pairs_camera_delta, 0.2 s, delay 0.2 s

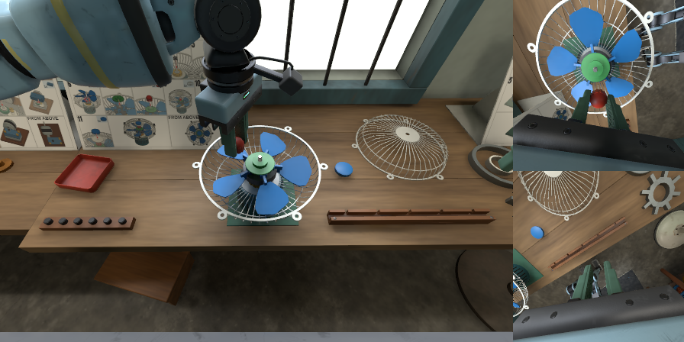R 393 -10 343, 0 62 79, 94 26 -20, 21. L -37 -50 417, -1 62 78, -45 70 -56, 29. Base. Head 0 52. Camera 1261, 0 -62 -79

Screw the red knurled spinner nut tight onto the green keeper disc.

R: position x=+0 y=+0 z=+0 | L: position x=+22 y=+0 z=+5 rotation rx=+0.4 ry=-4.7 rz=-6.5 grip=-29 | base forward=+0 left=+0 turn_left=+0.0
